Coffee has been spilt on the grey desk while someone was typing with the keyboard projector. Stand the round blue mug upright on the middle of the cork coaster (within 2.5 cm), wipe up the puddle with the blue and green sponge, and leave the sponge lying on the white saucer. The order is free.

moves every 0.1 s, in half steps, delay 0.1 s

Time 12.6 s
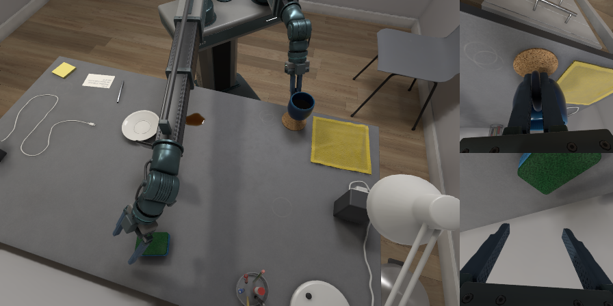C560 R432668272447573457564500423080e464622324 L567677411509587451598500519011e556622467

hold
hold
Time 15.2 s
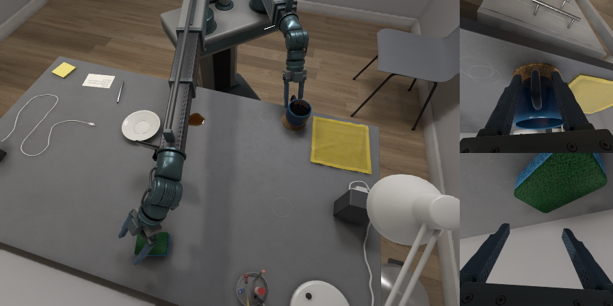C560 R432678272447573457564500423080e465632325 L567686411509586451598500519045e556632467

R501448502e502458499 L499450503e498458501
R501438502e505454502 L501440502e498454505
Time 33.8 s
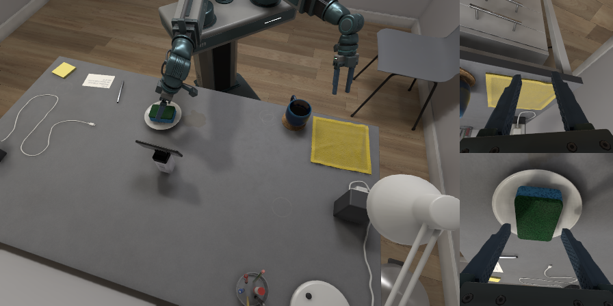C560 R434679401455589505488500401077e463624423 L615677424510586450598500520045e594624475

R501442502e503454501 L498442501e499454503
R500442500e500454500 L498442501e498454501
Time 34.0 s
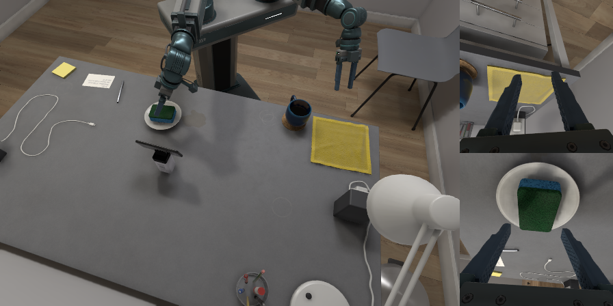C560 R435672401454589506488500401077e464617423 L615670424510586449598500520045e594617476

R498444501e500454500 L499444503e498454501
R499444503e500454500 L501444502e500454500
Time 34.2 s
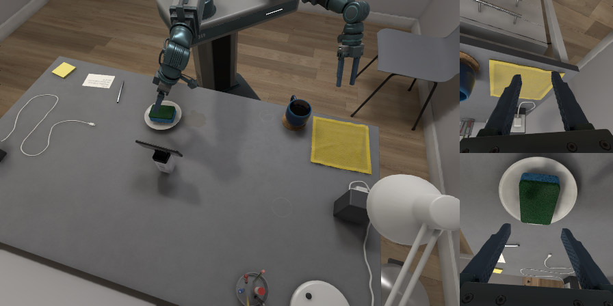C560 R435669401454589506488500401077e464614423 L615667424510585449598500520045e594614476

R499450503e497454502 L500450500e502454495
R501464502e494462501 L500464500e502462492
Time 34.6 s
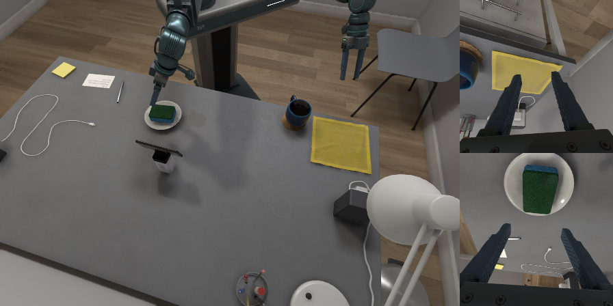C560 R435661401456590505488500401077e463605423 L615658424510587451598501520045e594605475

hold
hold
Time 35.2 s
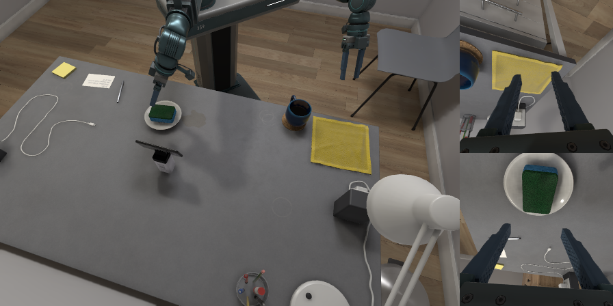C560 R435661401456590505488500401077e463604423 L615659424510586451598500520045e594604475

hold
hold
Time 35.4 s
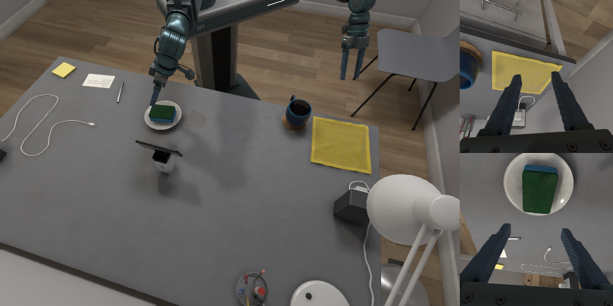C560 R435661401456590505488500401077e463604423 L615659424510586451598500520045e594604475

hold
hold
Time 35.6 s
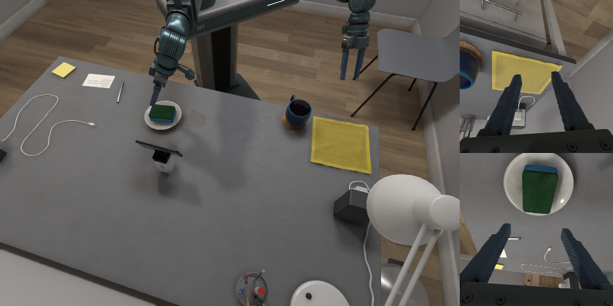C560 R435661401456590505488500401077e463604423 L615659424510586451598500520045e594604475

hold
hold
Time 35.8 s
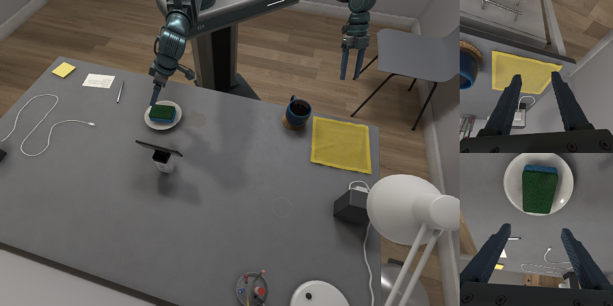C560 R435661401456590505488500401077e463604423 L615659424510586451598500520045e594604475

hold
hold
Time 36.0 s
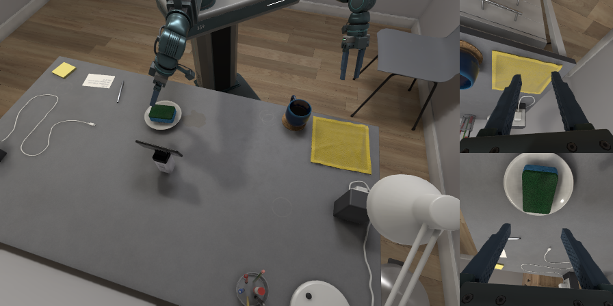C560 R435661401456590505488500401077e463604423 L615659424510586451598500520045e594604475

hold
hold
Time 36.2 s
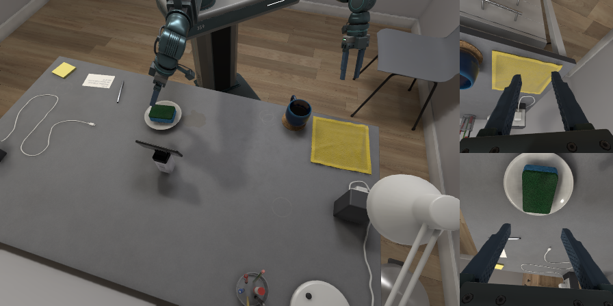C560 R435661401456590505488500401077e463604423 L615659424510586451598500520045e594604475

done
